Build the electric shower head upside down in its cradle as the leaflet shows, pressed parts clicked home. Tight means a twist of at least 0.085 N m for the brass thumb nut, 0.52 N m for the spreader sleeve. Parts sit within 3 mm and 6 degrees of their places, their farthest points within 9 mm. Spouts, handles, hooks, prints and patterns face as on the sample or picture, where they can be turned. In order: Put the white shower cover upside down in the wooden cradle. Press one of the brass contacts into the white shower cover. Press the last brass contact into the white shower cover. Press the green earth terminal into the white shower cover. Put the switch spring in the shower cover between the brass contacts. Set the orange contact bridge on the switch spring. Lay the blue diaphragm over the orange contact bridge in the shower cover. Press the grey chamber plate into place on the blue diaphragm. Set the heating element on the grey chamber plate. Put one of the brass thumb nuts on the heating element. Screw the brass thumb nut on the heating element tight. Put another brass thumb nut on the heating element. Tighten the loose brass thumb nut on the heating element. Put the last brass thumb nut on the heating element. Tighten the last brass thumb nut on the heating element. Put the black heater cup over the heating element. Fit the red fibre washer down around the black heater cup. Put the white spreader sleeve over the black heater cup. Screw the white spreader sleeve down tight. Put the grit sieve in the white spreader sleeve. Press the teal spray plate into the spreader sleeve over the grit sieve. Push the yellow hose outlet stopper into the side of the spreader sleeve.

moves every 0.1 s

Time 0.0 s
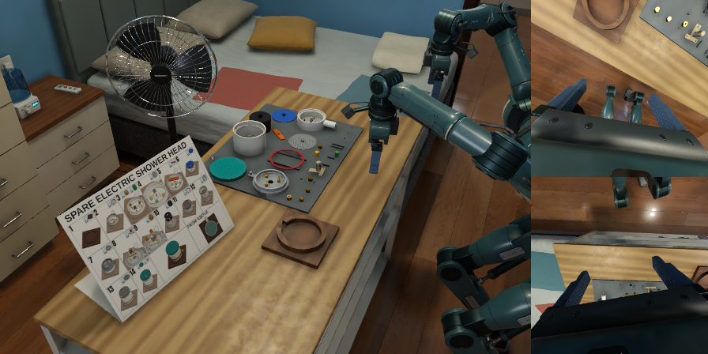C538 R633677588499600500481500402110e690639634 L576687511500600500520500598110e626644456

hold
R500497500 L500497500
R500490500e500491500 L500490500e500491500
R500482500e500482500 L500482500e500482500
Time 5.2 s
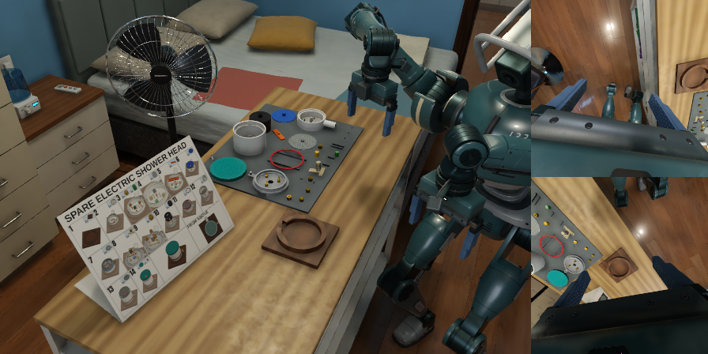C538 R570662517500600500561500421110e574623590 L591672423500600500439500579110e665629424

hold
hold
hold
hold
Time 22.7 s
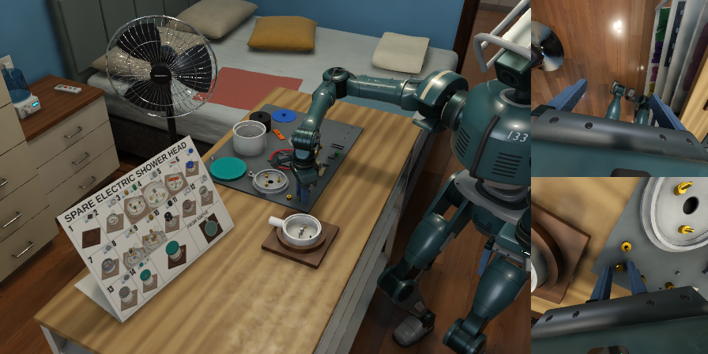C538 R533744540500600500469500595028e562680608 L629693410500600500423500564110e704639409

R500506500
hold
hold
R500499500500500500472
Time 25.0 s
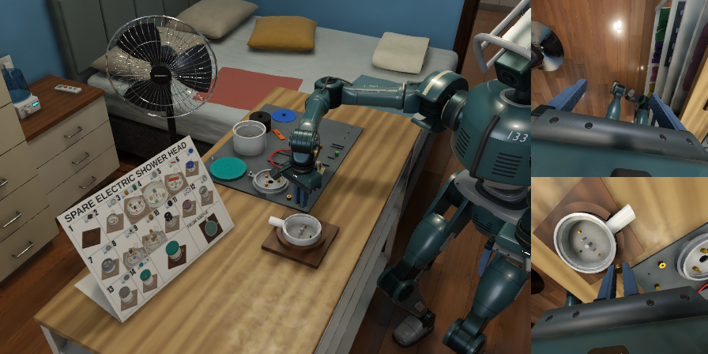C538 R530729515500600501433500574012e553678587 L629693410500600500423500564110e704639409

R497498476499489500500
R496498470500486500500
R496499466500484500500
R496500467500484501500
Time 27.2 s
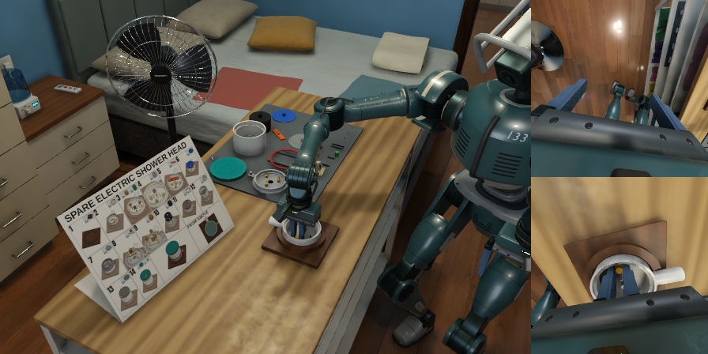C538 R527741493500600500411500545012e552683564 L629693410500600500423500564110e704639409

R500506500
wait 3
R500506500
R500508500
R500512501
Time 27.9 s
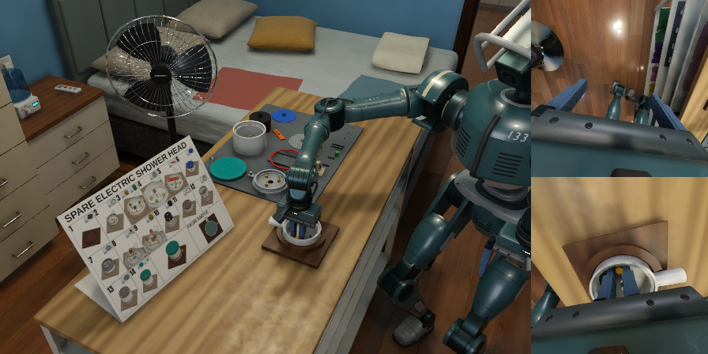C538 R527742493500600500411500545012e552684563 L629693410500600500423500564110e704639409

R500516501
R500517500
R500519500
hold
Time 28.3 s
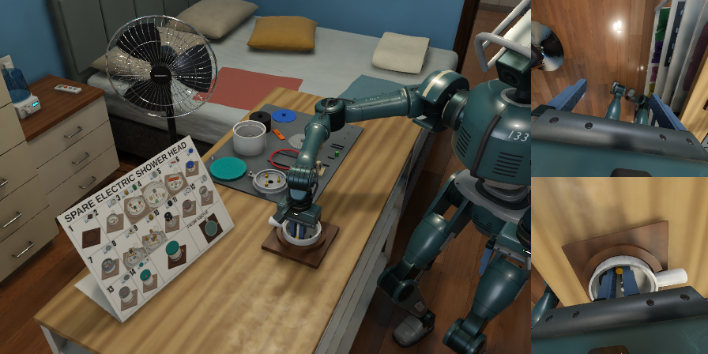C538 R527742493499600500411500545013e552684563 L629693411499600500423500564110e704639409

R500518501
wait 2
R500514501
R500511501
R500505501
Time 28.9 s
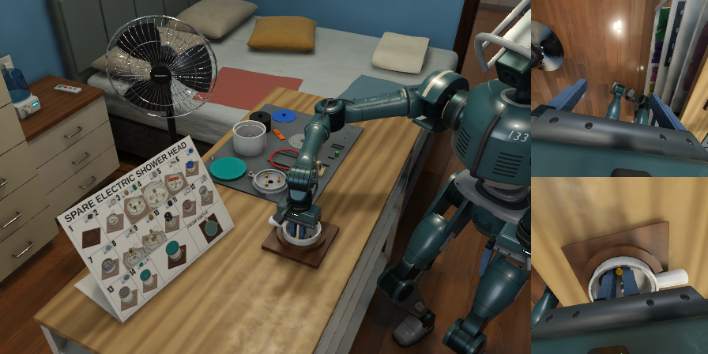C538 R527743493500600500411500545012e552684563 L629693410499600500423500564110e704640409

R500500501
R500498501
R500496500
R500496500
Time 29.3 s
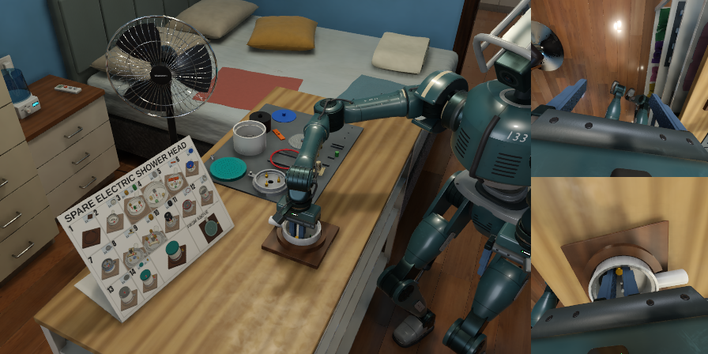C538 R527742493500600500411500545012e552684564 L629693410500600500423500564110e704640409

hold
hold
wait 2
R500502500
R500504500
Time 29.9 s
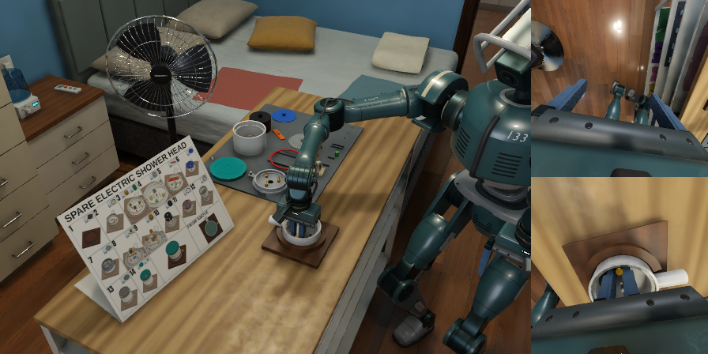C538 R527742493500600500411500545012e552684564 L629693410500600500423500564110e704639409

R500504500
R500501500500500500510
R500501500500500500507
hold
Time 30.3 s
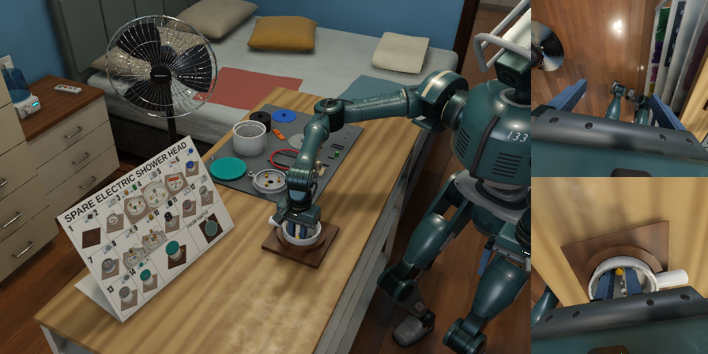C538 R527743493500600500411500545019e552684564 L629693410500600500423500564110e704639409

hold
R500499500
R500494500
R500487500
R500476501
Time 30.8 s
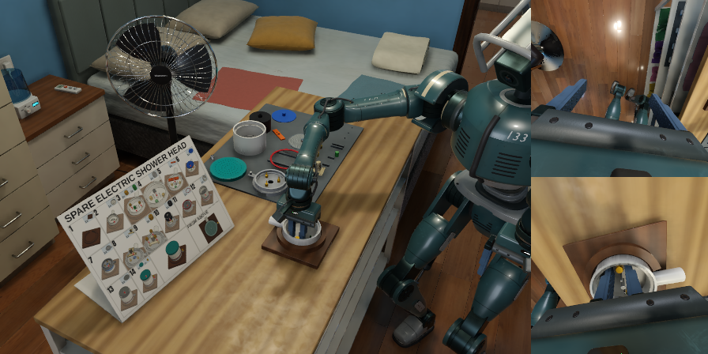C538 R527740493500600500411500545019e552683564 L629693410500600500423500564110e704639409

R501468505500500500509
R503469515
R505476527
R507486540e501492540
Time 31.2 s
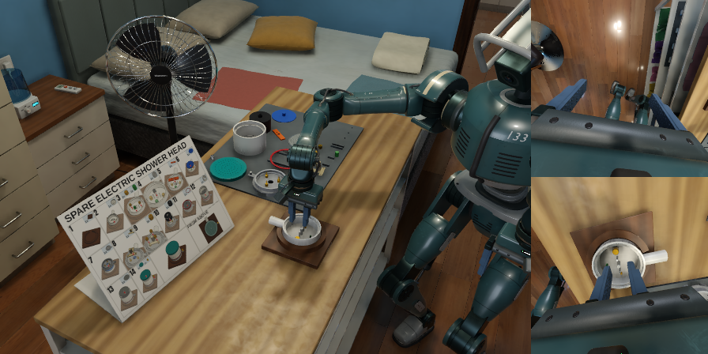C538 R528729497500600500411500545028e551678570 L629693410500600500423500564110e704639409

R509496548e504494547
R510503547
R508507541
R507508532
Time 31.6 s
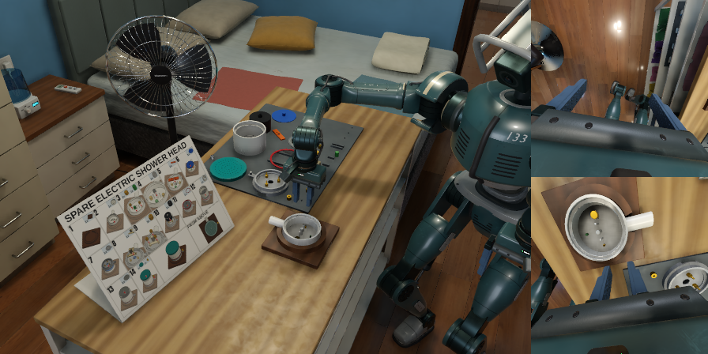C538 R532728518500600500411500545028e554677590 L629693410500600500423500564110e704640409

R506508529
R507509534
R508512542
R508514545501501500500
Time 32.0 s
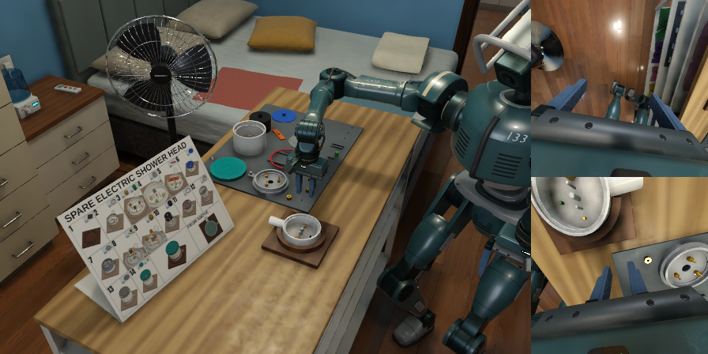C538 R535732533500600500411500545028e559678604 L629693410500600500423500564110e704640409

R508515544
R508515537
R506514528
R503511517
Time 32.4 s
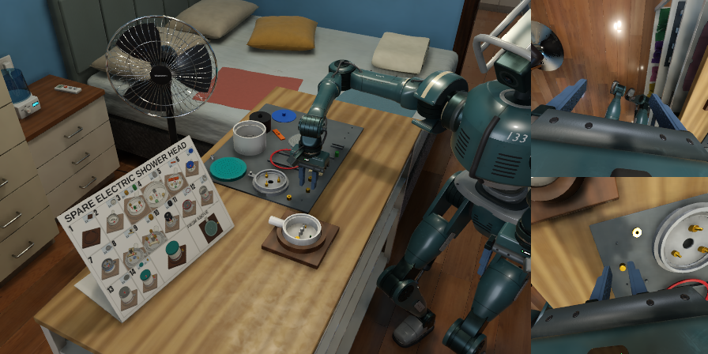C538 R538738549500600501411499546028e568677617 L629693410500600500423500564110e704640409

R502509508
R501505502
hold
hold
R499500500
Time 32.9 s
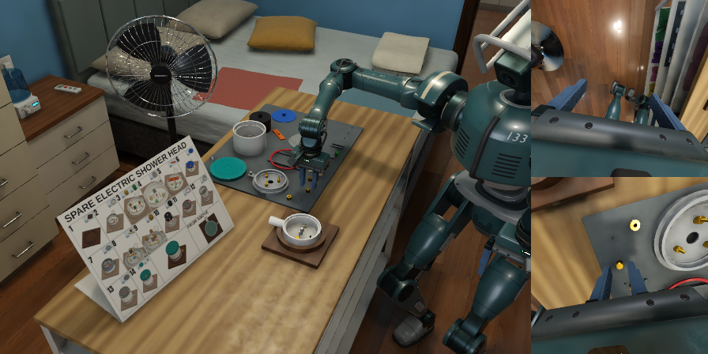C538 R538741551500600501411500546028e569678618 L629693410500600500423500564110e704640409

hold
R500500500
hold
hold
R500505500
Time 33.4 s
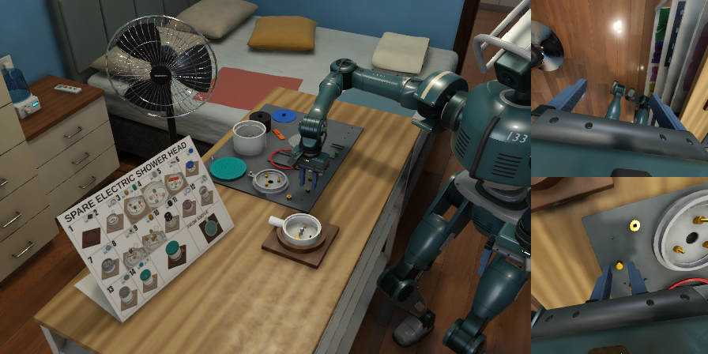C538 R538741551500600501411499546028e569678618 L629693410500600500423500564110e704640409

R500510500
R500511500
R501509500499499500500
R501505500
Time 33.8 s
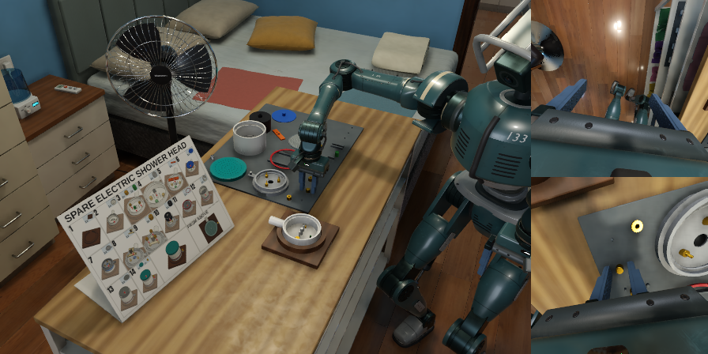C538 R538745551500600500411500545028e569678618 L629693410500600500423500564110e704640409

R500502500500500500500
hold
R500500500500500500472
hold
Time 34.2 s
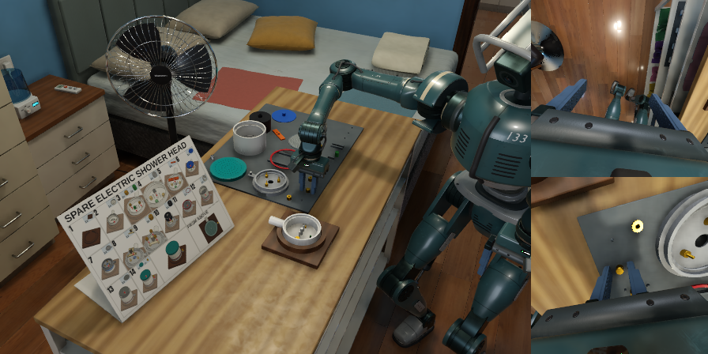C538 R538745551500600500411500545028e569678618 L629693410500600500423500564110e704640409

hold
hold
hold
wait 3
R500495500
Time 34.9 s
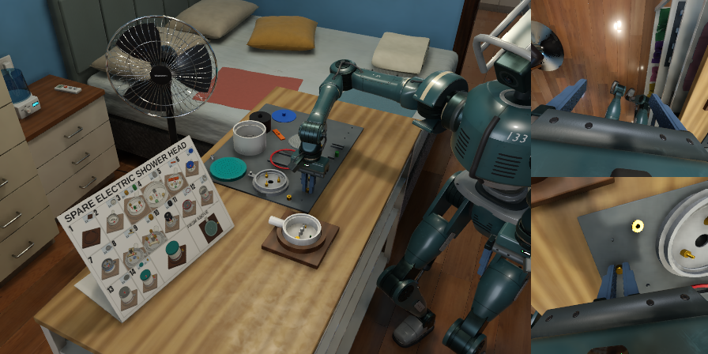C538 R538745551500600500411500545012e569678618 L629693410500600500423500564110e704640409

R500489499
R499483492
R498480483
R496480470
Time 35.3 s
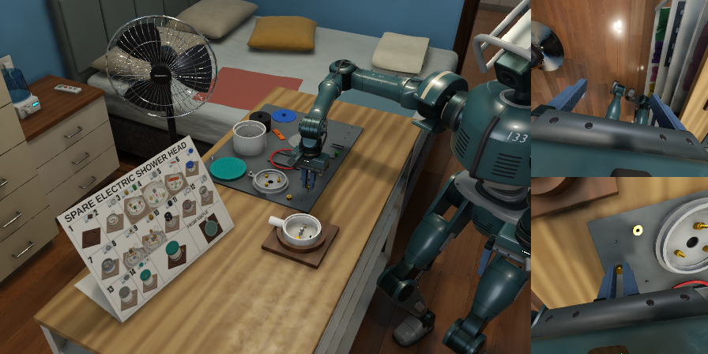C538 R538739548500600500411500545012e567678616 L629693410500600500423500564110e704640409

R495482460e478500467
R495486458e479499466
R497490464e483499468
R497493469e487501473
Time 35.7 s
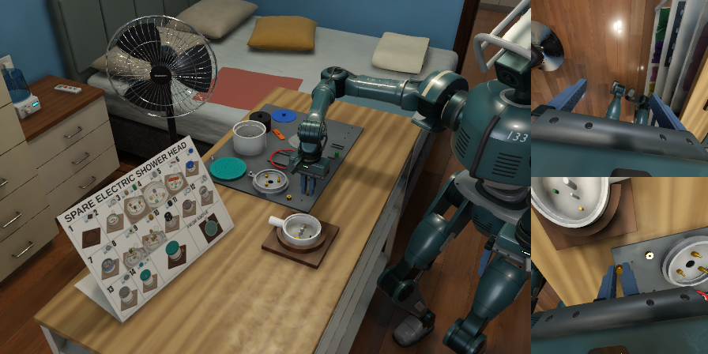C538 R536733533500600501411500545012e559678603 L629693410500600500423500564110e704639409

R496494471e489499475
R496494466
R496493460
R496495460
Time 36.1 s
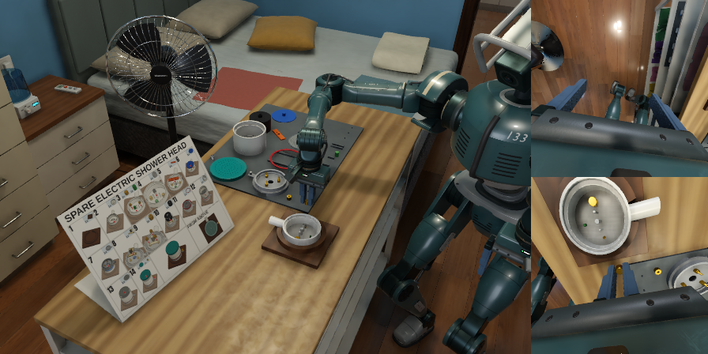C538 R535730517500600500411500545012e554678589 L629693410500600500423500564110e704640409

R496499465500501501500
R497506476
R499512487
R500513495
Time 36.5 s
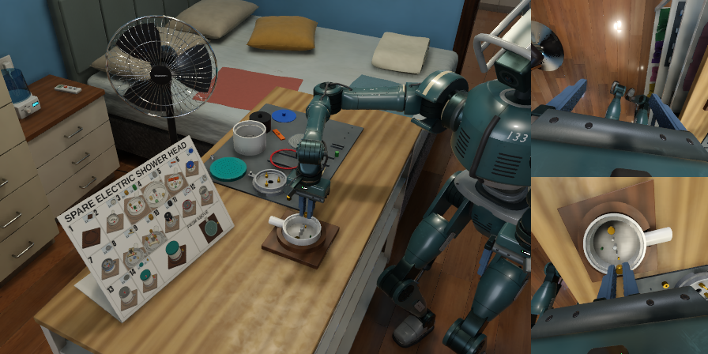C538 R533732506499600501411499546012e552679578 L629693410500600500423500564110e704640409

R500510499
R500505500
hold
hold
R500501501
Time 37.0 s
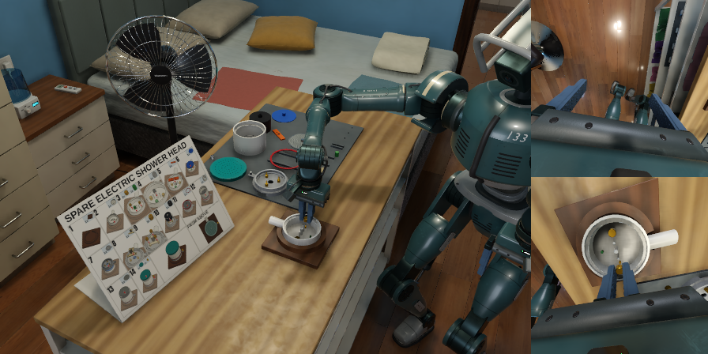C538 R533734506499600500411499546012e552680578 L629693410500600500423500564110e704640409

hold
R500500500
hold
hold
R500503501
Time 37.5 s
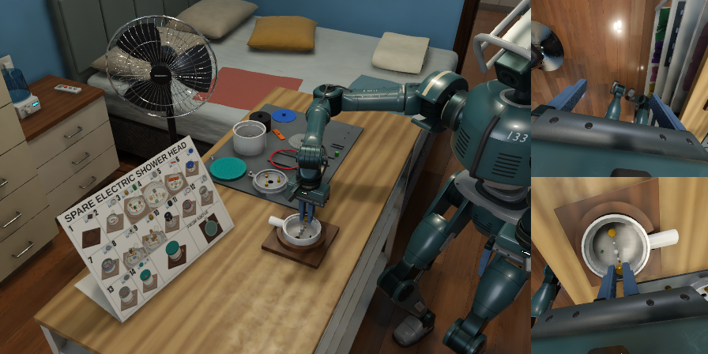C538 R533735506499600500411499546012e552680578 L629693410500600500423500564110e704640409

R500507501
R500511501
R500512500
R500511500
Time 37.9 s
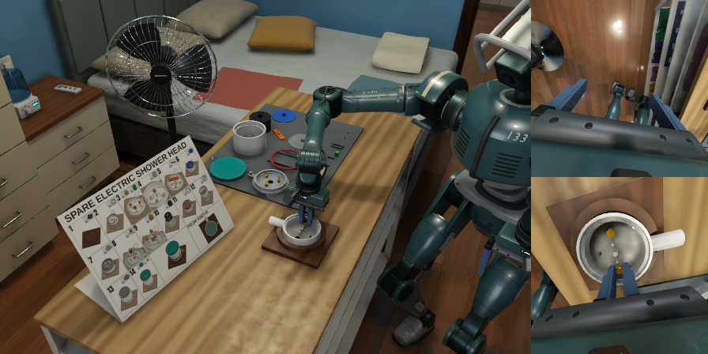C538 R533739506499600501411499546012e552682578 L629693410500600500423500564110e704640409

R500508500
R500507500
R500506500
hold
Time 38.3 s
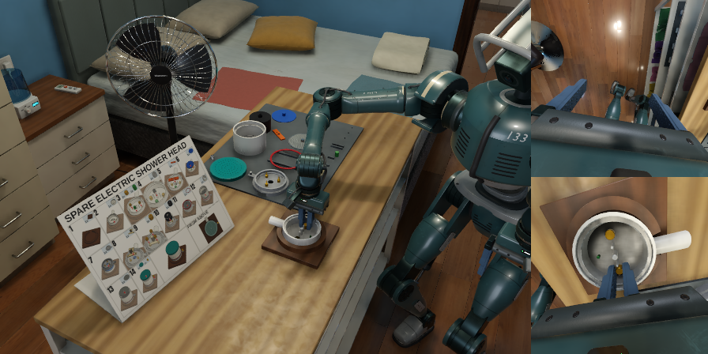C538 R533741506499600501411499546012e552683578 L629693410500600500423500564110e704640409

R500502500
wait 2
R500505500
R500508500
R500511500500500499500
R500515500
R500517501
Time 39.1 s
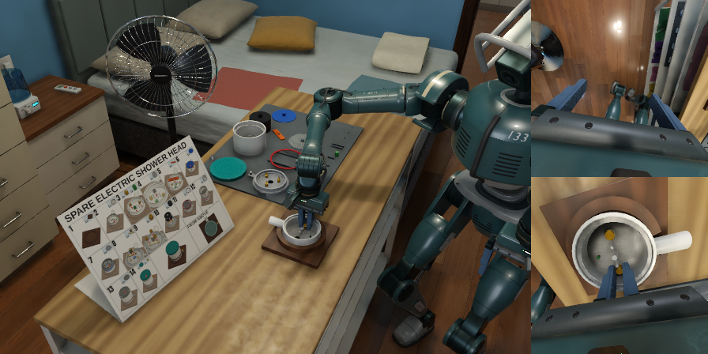C538 R533742506500600500411500546012e552683578 L629693410499600500423500564110e704640409

R500519501
hold
hold
hold
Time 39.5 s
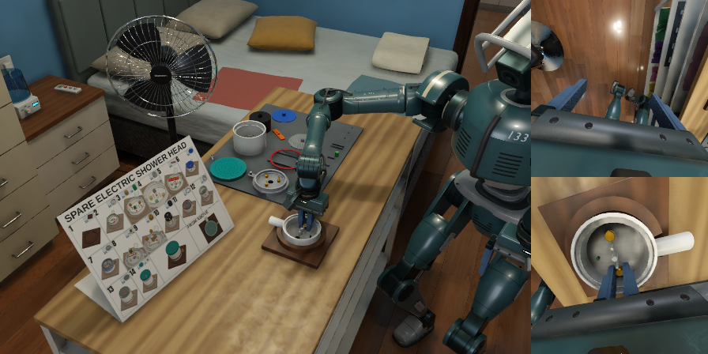C538 R533743506499600500411499546012e552684578 L629693410499600500423500564110e704640409

R501510501
R501505501
R501500501
R500496501
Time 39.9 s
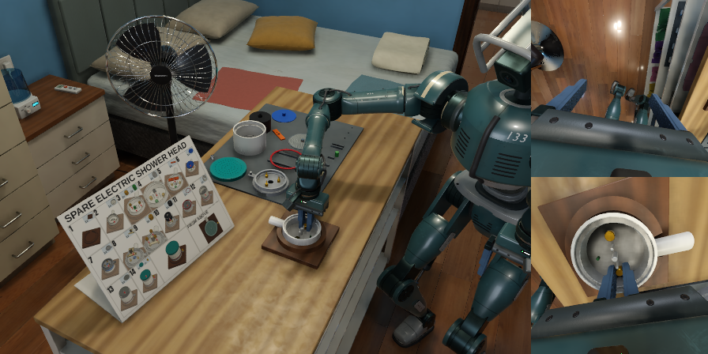C538 R533743506500600500411500546012e552683578 L629693410500600500423500564110e704640409

R500495501
hold
hold
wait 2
R500502500
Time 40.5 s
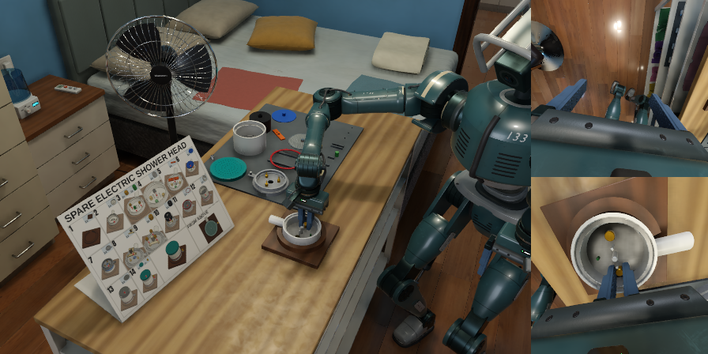C538 R533742506500600500411500546012e552683578 L629693410500600500423500564110e704640409

R500504500
R500504500
R500501500500500500510
R500500500500500500507
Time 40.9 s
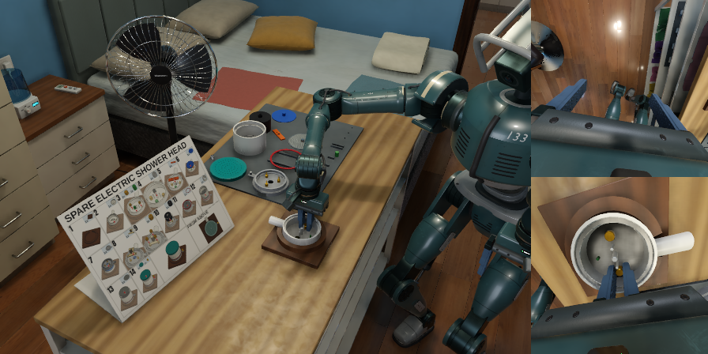C538 R533743506500600500411500546018e552683578 L629693410500600500423500564110e704640409

hold
hold
hold
R500494500
R500487500
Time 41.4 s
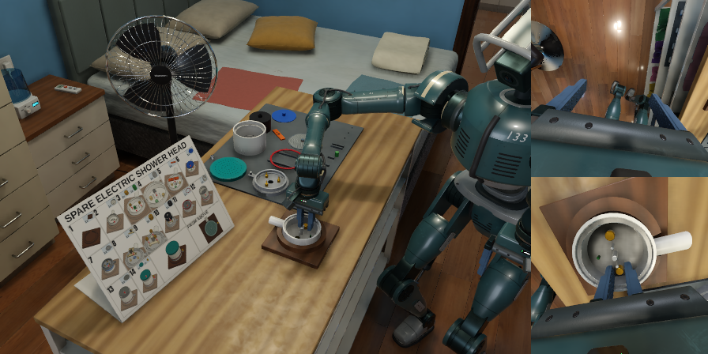C538 R533741506500600500411500546019e552683578 L629693410500600500423500564110e704640409

R501475502
R502466506500501500509
R506466518500502500500
R511473531500504500500
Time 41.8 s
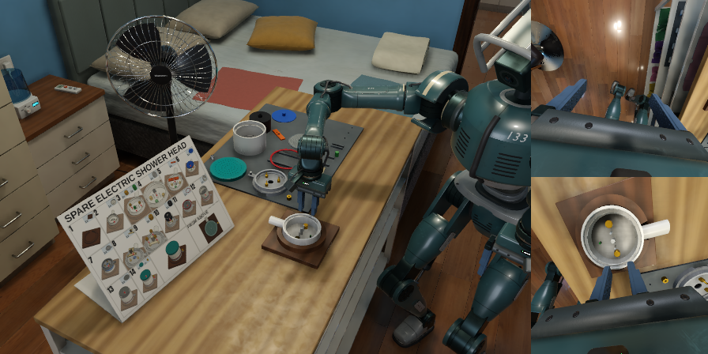C538 R535728511500600500412500548028e552679582 L629693410500600500423500564110e704640409

R515483544500505500500
R517492551500506500500
R519500554501506499500
R520505554501506499500
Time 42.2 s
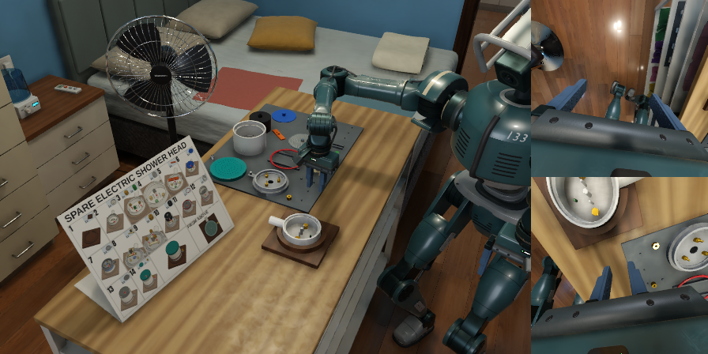C538 R542725532500600500416500555028e559677602 L629693410500600500423500564110e704640409

R519507553500506500500
R519507553500506500500
R518508553501506499500
R518508554501507499500
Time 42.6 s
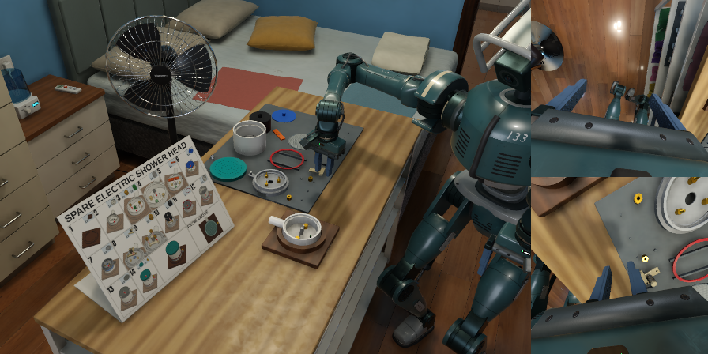C538 R550729555500600500422499562028e573675623 L629693410500600500423500564110e704640409

R519508554500507500500
R519508553500506500500e553490537
R519508553500506500500e557492532
R518509553500506500500e558492525
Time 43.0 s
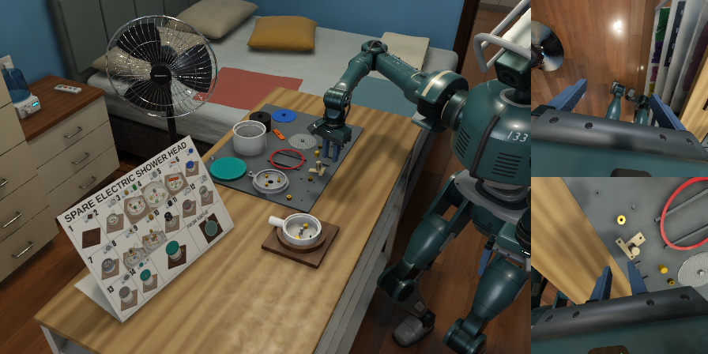C538 R557732575499600500427500569028e596671639 L629693410500600500423500564110e704639409

R517510551500506500500e555491518
R516510548501506499500e552492514
R514510539501505500500
R511510530501503500500
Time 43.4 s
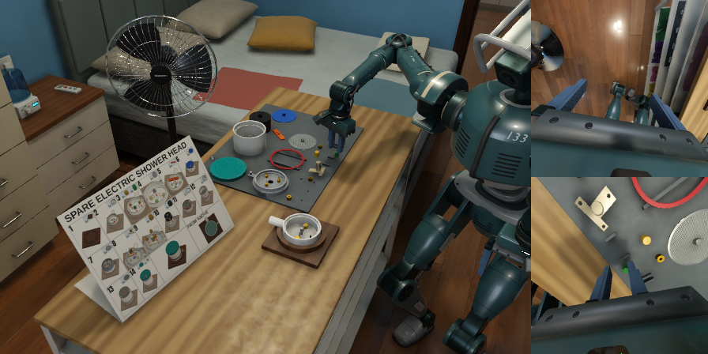C538 R565737596499600500434499575028e618667646 L629693410500600500423500564110e704640409

R506509518500502500500
R503509510
hold
hold
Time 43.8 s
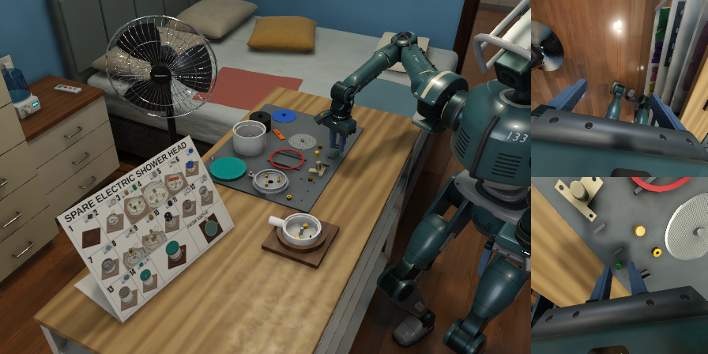C538 R566739600500600500435500576028e622666646 L629693410500600500423500564110e704640409

hold
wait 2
R501503500
R502506499500500499500
R502510499
